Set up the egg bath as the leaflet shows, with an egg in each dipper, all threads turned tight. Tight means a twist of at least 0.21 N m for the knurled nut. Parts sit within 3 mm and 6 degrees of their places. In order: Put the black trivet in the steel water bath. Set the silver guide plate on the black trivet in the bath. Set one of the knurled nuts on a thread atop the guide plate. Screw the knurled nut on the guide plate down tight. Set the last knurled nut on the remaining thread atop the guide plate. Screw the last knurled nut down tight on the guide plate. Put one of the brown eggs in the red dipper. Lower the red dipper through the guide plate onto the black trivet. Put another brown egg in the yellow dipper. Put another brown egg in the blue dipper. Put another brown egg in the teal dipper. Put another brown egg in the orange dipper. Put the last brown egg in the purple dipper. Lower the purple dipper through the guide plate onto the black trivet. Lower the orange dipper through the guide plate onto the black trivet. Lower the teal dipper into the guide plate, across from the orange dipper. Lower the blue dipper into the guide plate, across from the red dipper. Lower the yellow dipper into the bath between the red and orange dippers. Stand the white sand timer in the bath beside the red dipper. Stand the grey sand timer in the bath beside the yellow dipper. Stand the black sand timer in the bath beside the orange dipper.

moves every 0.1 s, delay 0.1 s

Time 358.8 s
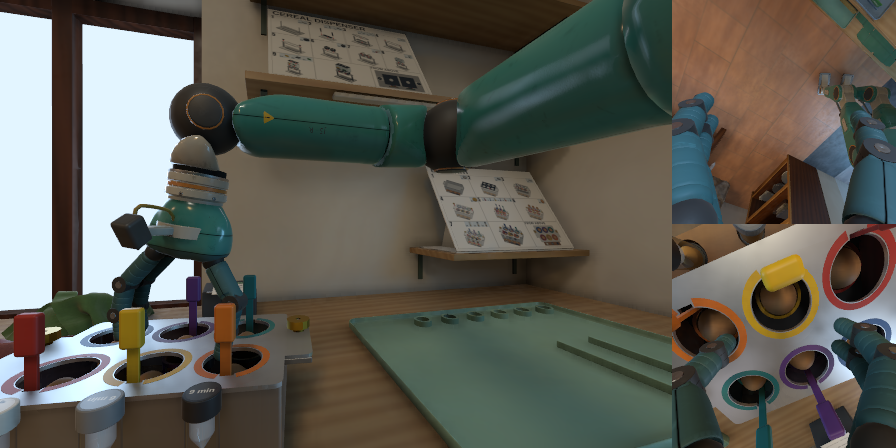C500 R455529327483599503403483515095t500443645i512555647m488555646e537471344 L392496168500600500570500572126t500575645i512426647m488426647e431460107 E454500

R502502499
R502500499
R502500499
R502500499
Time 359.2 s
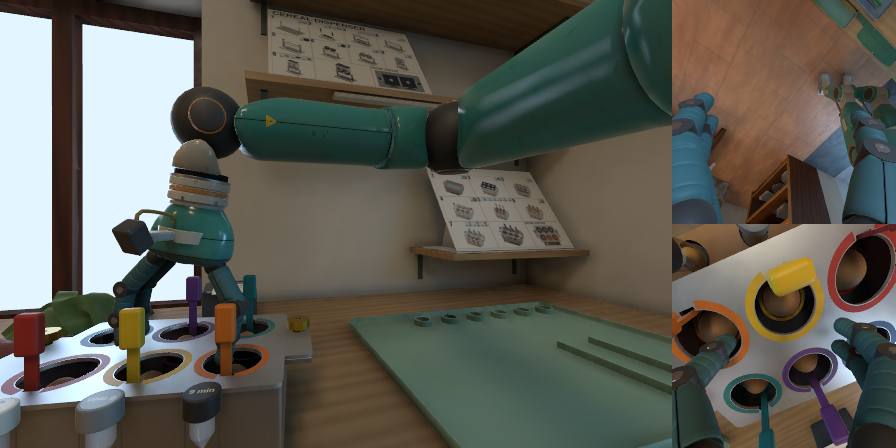C500 R455530326483599503403483515094t500444645i512555647m488555646e538471344 L392496168500600500570500572126t500575645i512426647m488426647e431460107 E454500

hold
R500500500
Rt500499500
hold
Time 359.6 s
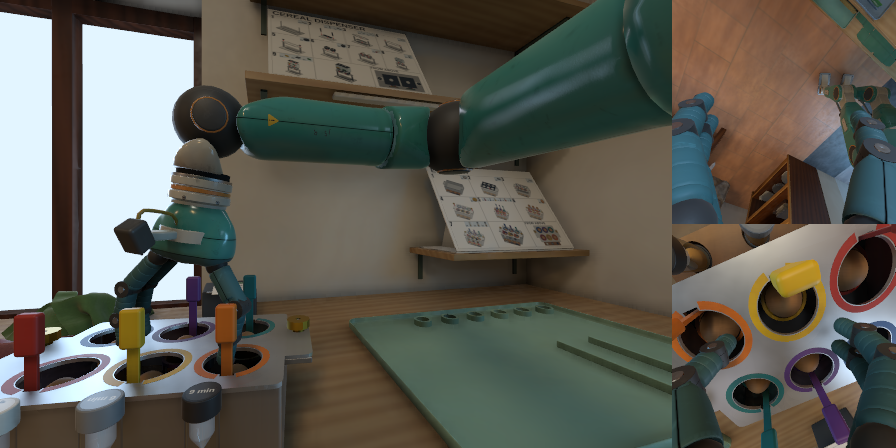C500 R456530326483599503403483515094t500444645i512555647m488555646e538471344 L392496168500600500570500572126t500575645i512426647m488426647e431460107 E454500

R500498500
R499496500
R499492501
R499488501
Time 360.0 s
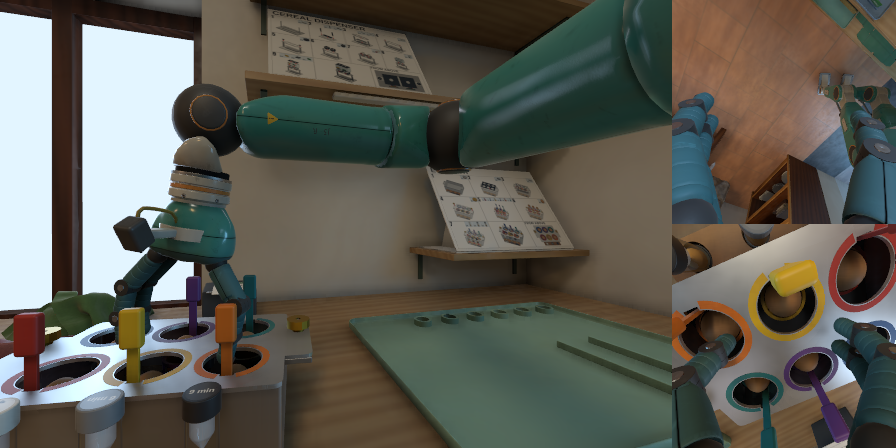C500 R456529326483599503403483515095t500443645i512555647m488555646e538471344 L392496168500600500570500572126t500575645i512426647m488426647e431460107 E454500

R500486500
R500486500
R499489500
hold
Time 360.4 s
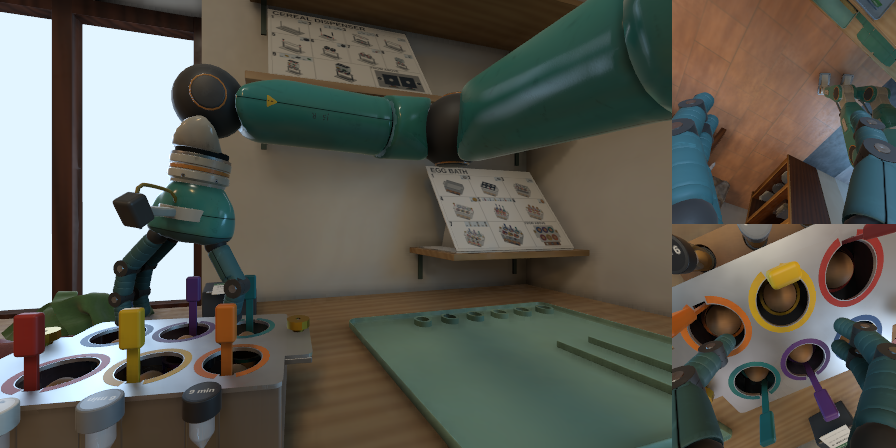C500 R456523326483598503403483515095t500443645i512555647m488555646e538468344 L392496167500600500570500572126t500575645i512426647m488426647e431460107 E454500

hold
R500499500
R500491500
R500480500500501500500
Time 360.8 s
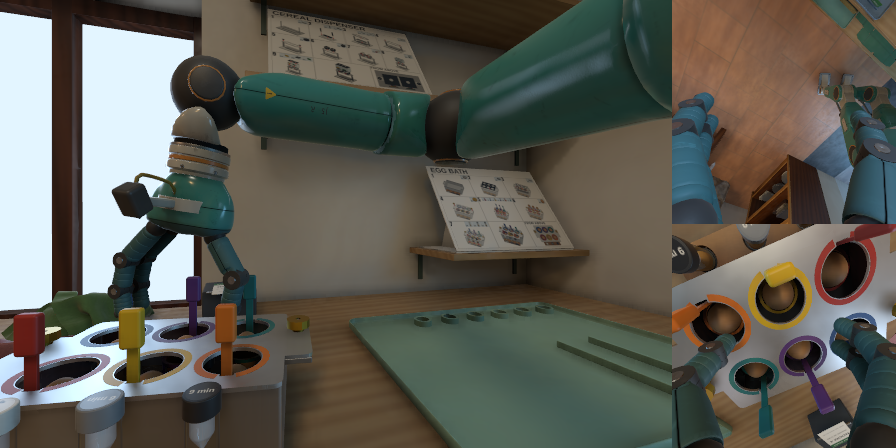C500 R455522326483599503403483515095t500443645i512555647m488555646e538468343 L392496168500600500570500572126t500575645i512426647m488426647e431460107 E454500

R499468499500507500500
R497463498500515500500t500505500i500496500m500495500
R494470496500528499500t500513500i500489500m500487500
R492482494500540498500t500512500i500489500e480485494
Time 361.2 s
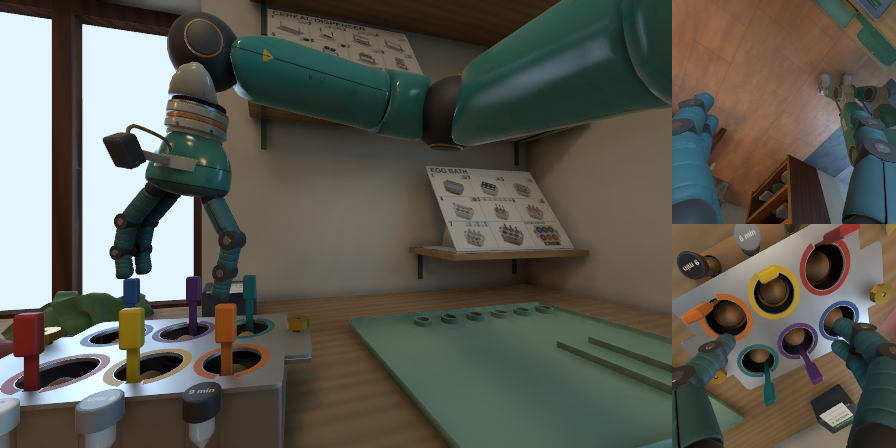C500 R455510326483598505405483526094t500444645i512555647m488555646e536463343 L392496167500600500570500572126t500575645i512426647m488426647e431460107 E454500

R491493493501545498500t500509500i500489500m500487500e476488493
R490498493501546499500t500504500i500488500m500488500e476493493
R491502492500547499500t500503500i500488500m500488500e476497493
R491501493500547499500t500505500i500488500m500488500e477496492
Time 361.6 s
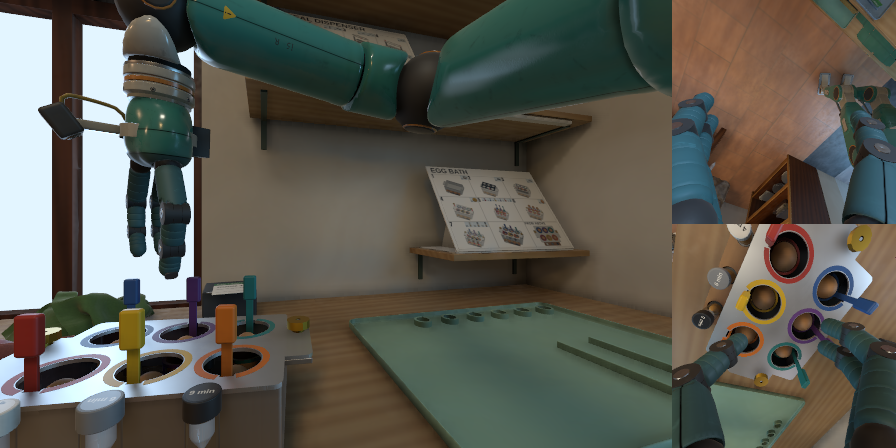C500 R452505323491599513438485577068t500456646i512541647m488540646e527458340 L392497167500600500570500572126t500575645i512426647m488426647e431460107 E454500

R490502493499546499500t500508500i500488500m500488500e477496491
R490502493499546500500t500512500i500488500m500488500
R491502494500547500500t500512500i500488500m500490500
R492502494499547499500t500512500i500494500m500495500
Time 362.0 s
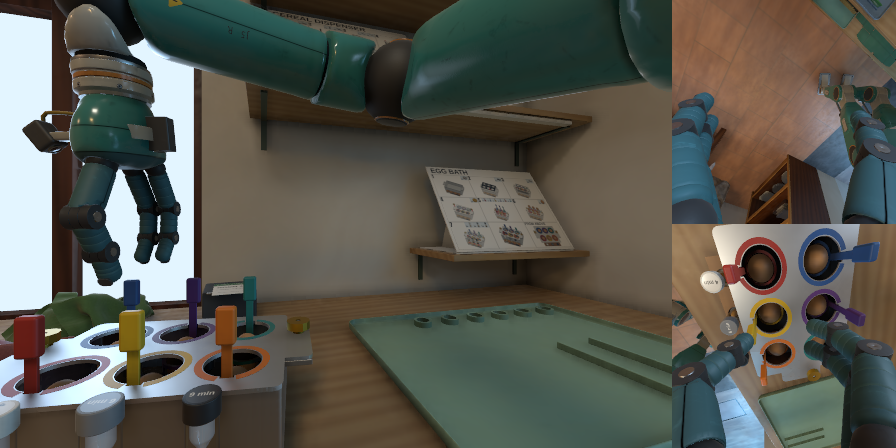C500 R448506320502599514501486599046t500463646i512527647m488526646e517457336 L392497167500600500570500572126t500575645i512426647m488426647e431460107 E454500

R491501494499546500500t500512500i500495500m500496500
R491501494499546501500t500503499i500496499m500497500
R491502494499546501500t500503500i500498500m500499500
R491502494499546500500t500503499i500498499m500499499
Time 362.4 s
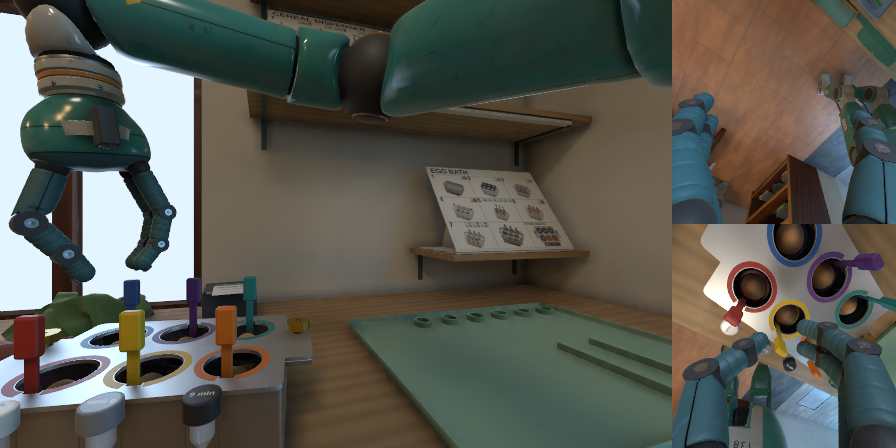C500 R444507317510599507564488576026t500477645i512520647m488519646e510457333 L392497167500600500570500572126t500575645i512426647m488426647e431460107 E454500

R492502494499546501500t500508498i500495498m500496498e493496496
R492502494500546501500t500501500i500499500m500500501e498497498
R492501494500546501500t500503499i500497499m500497500e499499499
R492501494499547502500t500499501i500503501m500502501
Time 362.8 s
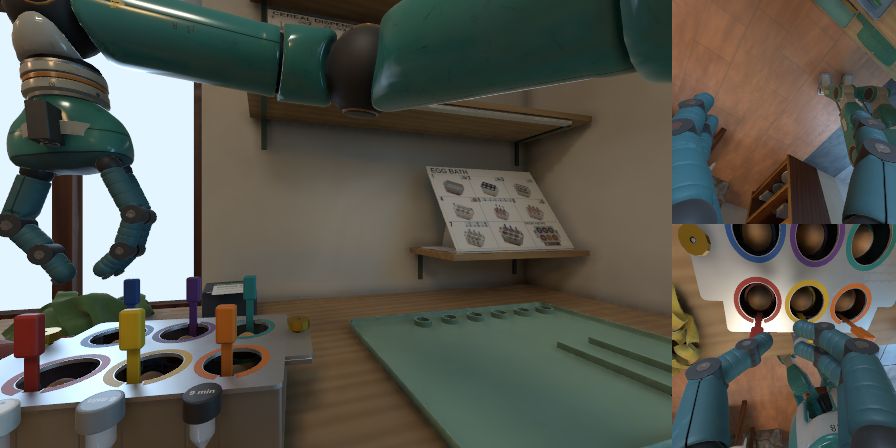C500 R441508314512599498598489519019t500481644i512516645m488517645e507456331 L392497167500600500570500572126t500575645i512426647m488426647e431460107 E454500

R492502494500546502500
R493502494500545501500t500499501
R494501494500540501500
R495501496500532501500
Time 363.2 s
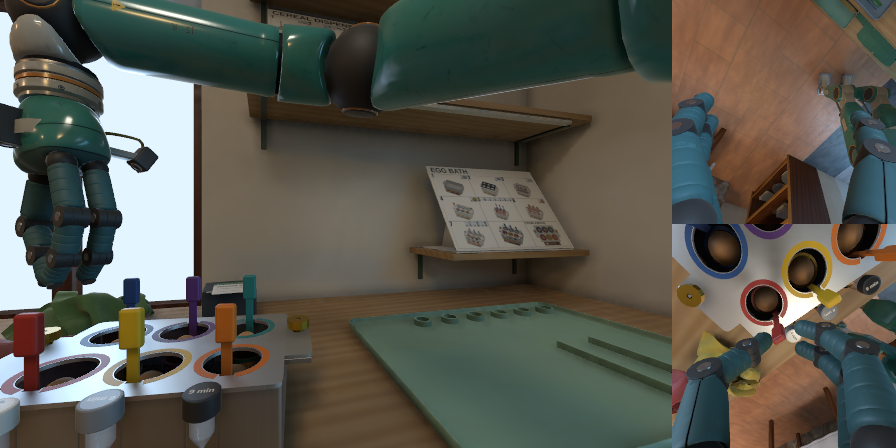C500 R437508311506599491588491453022t500480645i512518646m488518646e507456331 L392496167500600500570500572126t500575645i512426647m488426647e431460107 E454500

R497501498500518501500
hold
R500500500
R500500500500500500500
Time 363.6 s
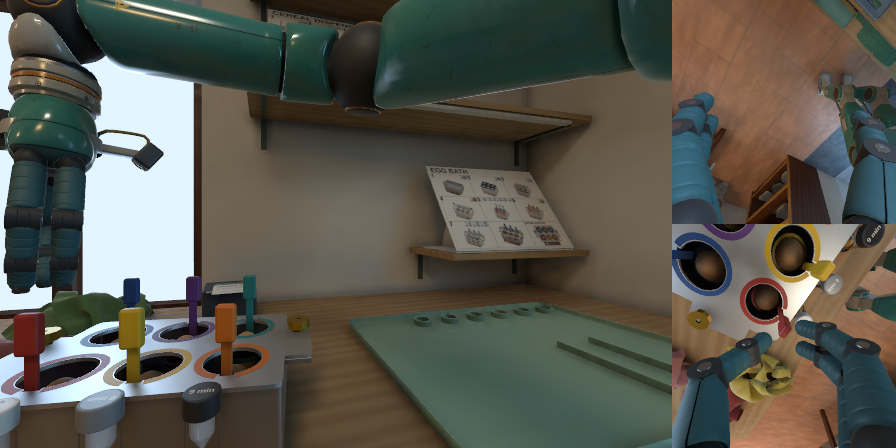C500 R436508310501599490570492429022t500480645i512519646m488519646e508455332 L392496168500600500570500572126t500575645i512426647m488426647e431460107 E454500

hold
R500501500
R500507498500501500500
R500514497
R500518497500501500500
R500517497t500504500i500496500m500496500
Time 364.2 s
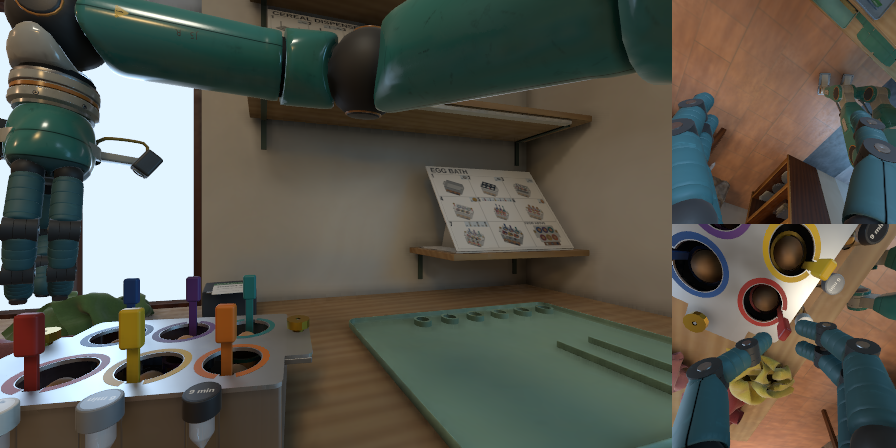C500 R436511310501599490569492428022t500480645i512519646m488519646e508457332 L392496167500600500570500572126t500575645i512426647m488426647e431460107 E454500

R501516498500501500500
R501514500t500504500i500496500m500496500
R500508500t500504500i500495500m500496500
Rt500504500m500496500
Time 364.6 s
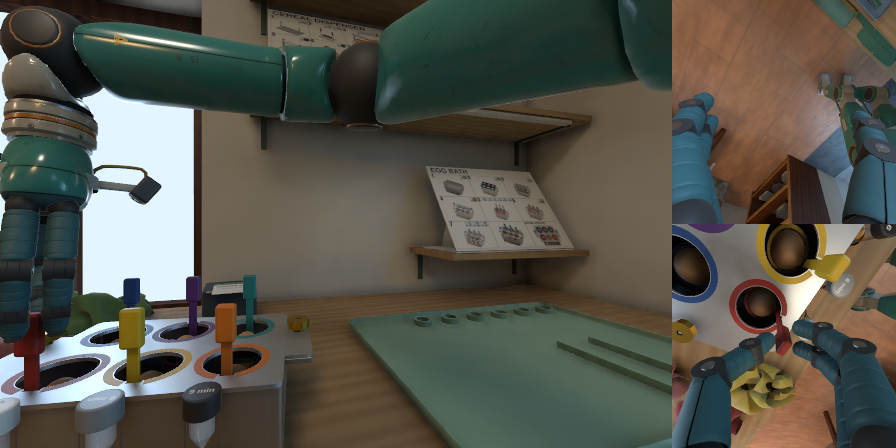C500 R436518309501599490568492428015t500483645i512515646m488515646e508460333 L392496167500600500570500572126t500575645i512426647m488426647e431460107 E454500

R500500500t500504500i500495500m500496500
Rt500504500i500495500m500495500
Rt500505500i500495500m500496500
Rt500499500i500495500m500495500
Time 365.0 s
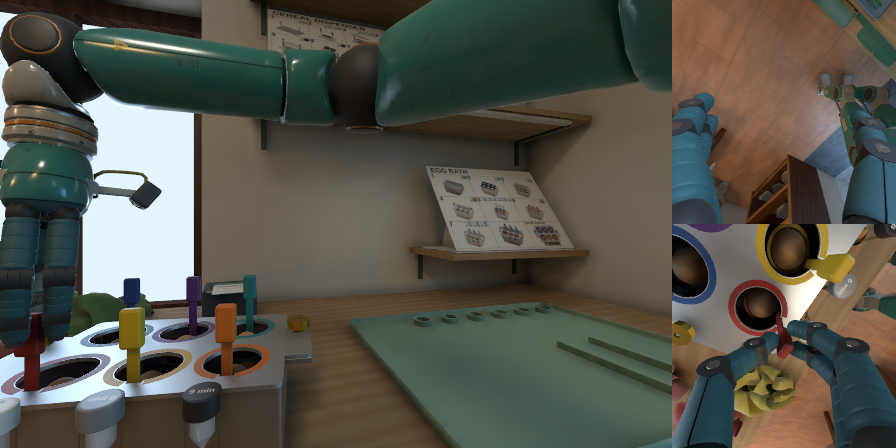C500 R436519309501599490568492428007t500487645i512510646m488511646e508460333 L392496168500600500570500572126t500575645i512426647m488426647e431460107 E454500

Rt500499500i500495500m500501500
Rt500509496i500495497m500494497
Rt500518492i500491495m500489495
Rt500514494i500494496m500490496
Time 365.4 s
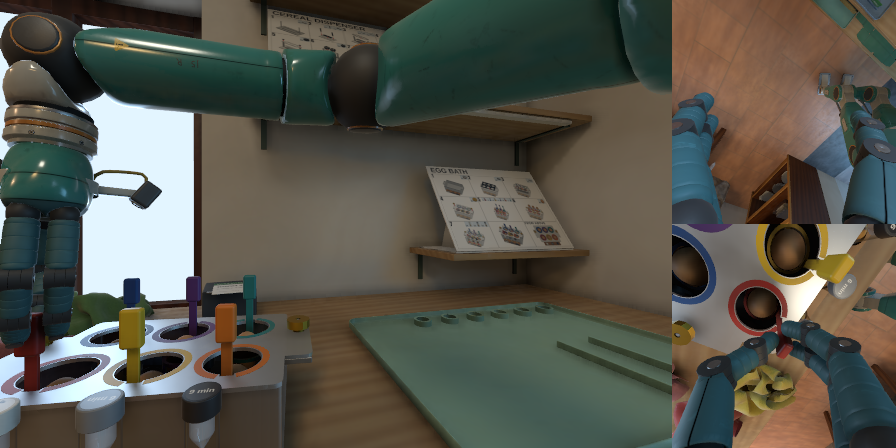C500 R436519309501599490568492428003t500488645i512505646m488510647e508460333 L392496167500600500570500572126t500575645i512426647m488426647e431460107 E454500

Rt500514494i500494497m500488495
Rt500513493m500485493
Rt500514493
Rm500484493
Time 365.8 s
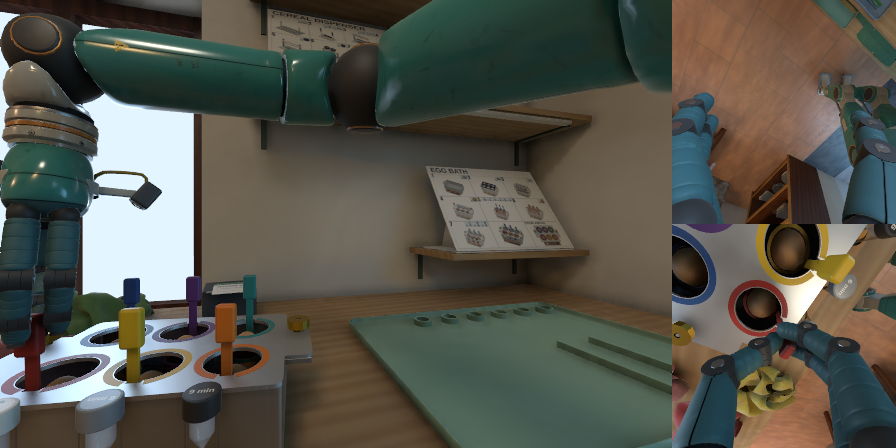C500 R436519309501599490568492428000t500491644i512501644m488510647e508460333 L392496167500600500570500572126t500575645i512426647m488426647e431460107 E454500

hold
hold
R500499500501498501500
R500498501501496501500
R500499501501497501500
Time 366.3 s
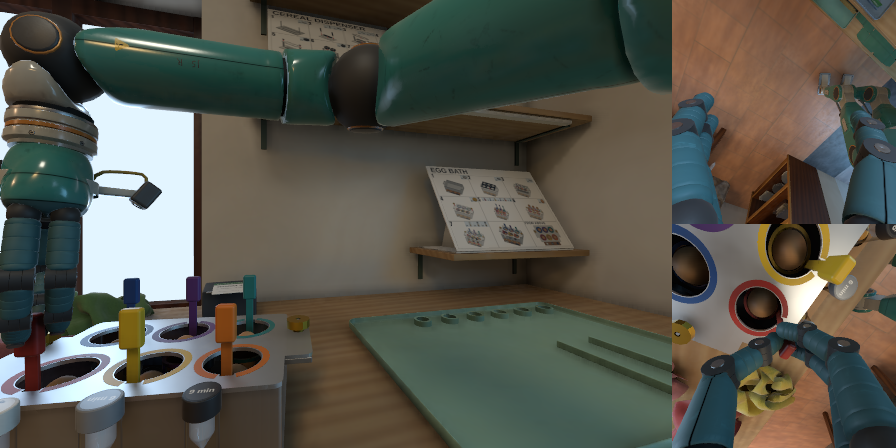C500 R436519309501600490570493429000t500492644i512501644m488510647e508460333 L392496168500600500570500572126t500575645i512426647m488426647e431460107 E454500

R500502501i500497499
hold
R500501500
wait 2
R499500500500502500500t500510496i500501501m500488495
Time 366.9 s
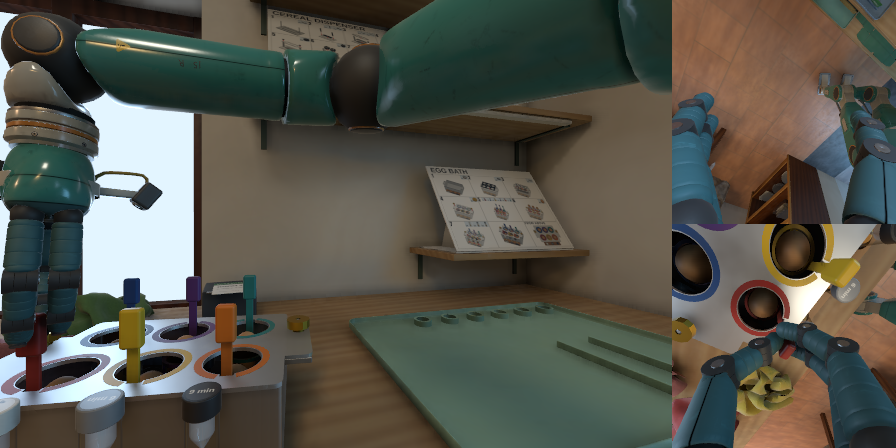C500 R436519309500600491571493430000t500492644i512501644m488510647e508460333 L392496167500600500570500572126t500575645i512426647m488426647e431460107 E454500

R498501501500504499500t500508497i500503502m500490496
R498501501500504499500t500506497i500504502m500491496
Rt500504498m500493497
Rt500501499i500501500m500497499
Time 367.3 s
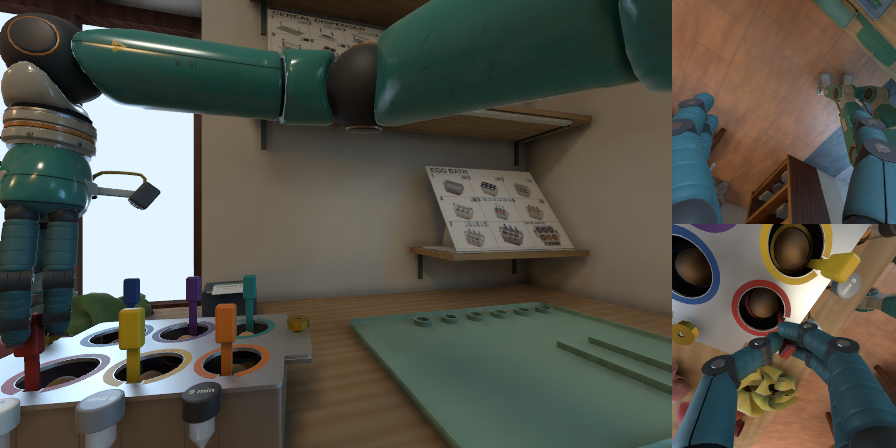C500 R435519309501600491568493427000t500491645i512503645m488511647e507460332 L392496167500600500570500572126t500575645i512426647m488426647e431460107 E454500

Rt500499500i500500499m500501500
Rt500498500i500502500m500502500
Rt500497500i500504500m500503500
R500500500t500496500i500505501m500504500
Rt500495501i500511502m500504500
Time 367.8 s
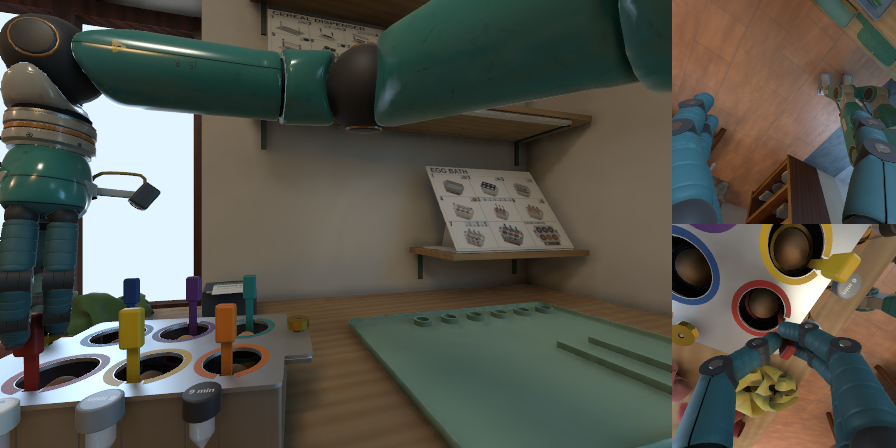C500 R435519309501600491568493427002t500489645i512503644m488513647e507461332 L392496168500600500570500572126t500575645i512426647m488426647e431460107 E454500

Ri500513502
Ri500514502m500502499
Rt500498500i500505501m500499500
Ri500500501m500499500
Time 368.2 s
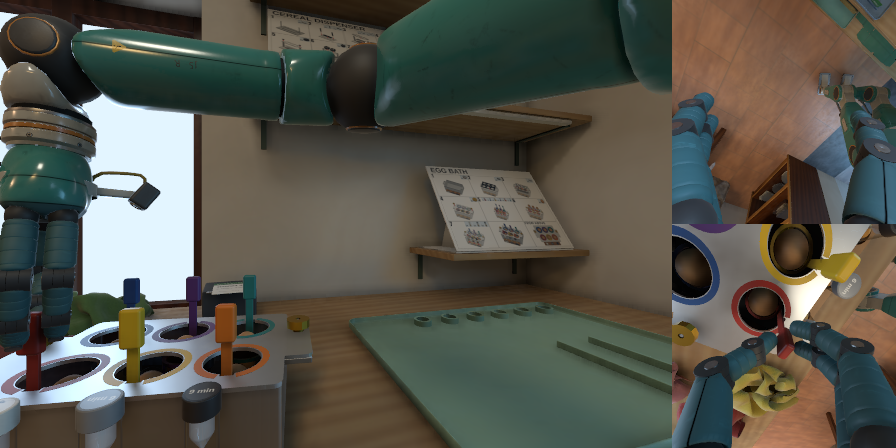C500 R435519309501600491568493427014t500485646i512515646m488517647e507461332 L392496168500600500570500572126t500575645i512426647m488426647e431460107 E454500

hold
Ri500498500
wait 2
Rt500498500i500502500m500502500
hold
Rt500498500
hold
R500500501500501500500t500505500i500495500m500495500
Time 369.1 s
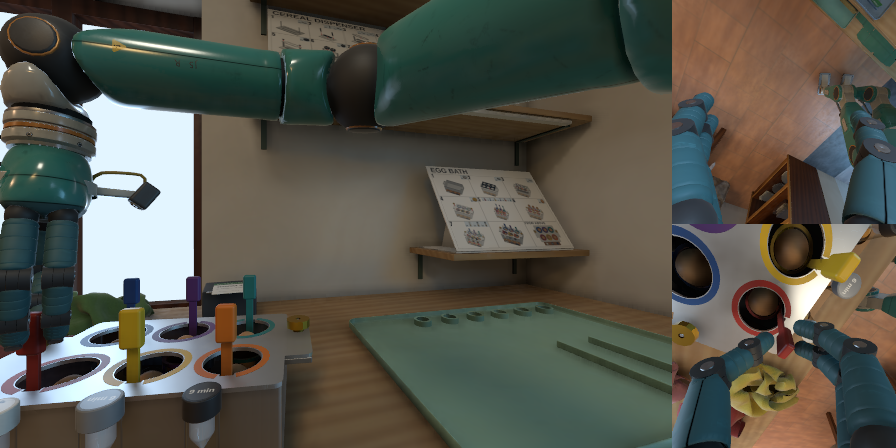C500 R435519309501600491568493427019t500481645i512517647m488518647e507460332 L392496167500600500570500572126t500575645i512426647m488426647e431460107 E454500

R501499501499503500500t500505500
R501499501499504500500t500505500i500494500m500495500
Rt500505500i500494500m500494500
Rt500505500i500494500m500495500
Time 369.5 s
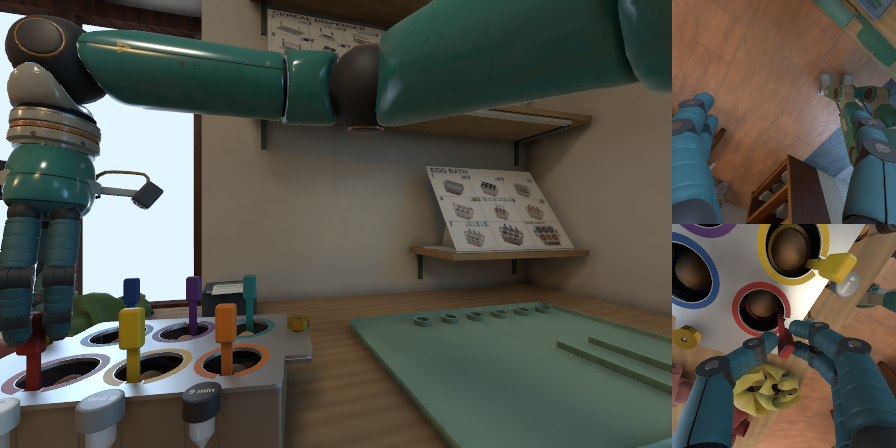C500 R435519310500599490565492424009t500486645i512512647m488513647e508460333 L392496168500600500570500572126t500575645i512426647m488426647e431460107 E454500

Rt500505500i500494500m500494500
Rt500501500i500494500m500499500
Rt500508496i500494497m500492496
Rt500516492i500489494m500486493
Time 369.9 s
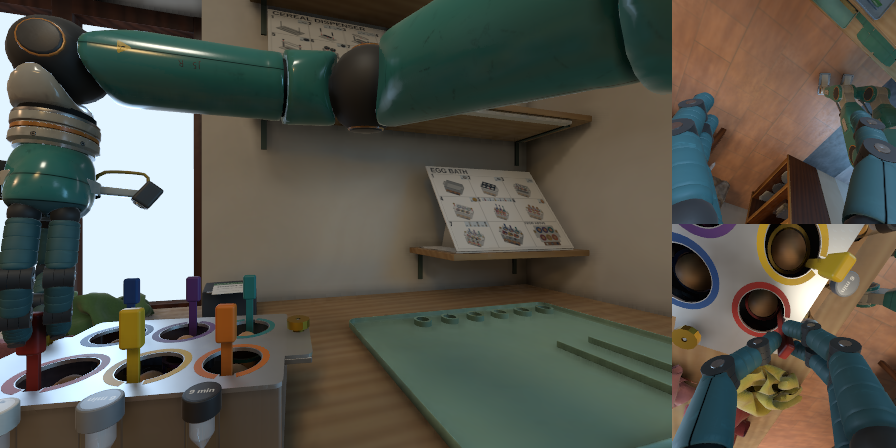C500 R435519310500599490565492424002t500489646i512506647m488511648e508460333 L392496168500600500570500572126t500575645i512426647m488426647e431460107 E454500

Rt500522487i500486491m500481490
Ri500490494m500481491
Rt500520489i500490495m500480490
Rt500519490m500479490
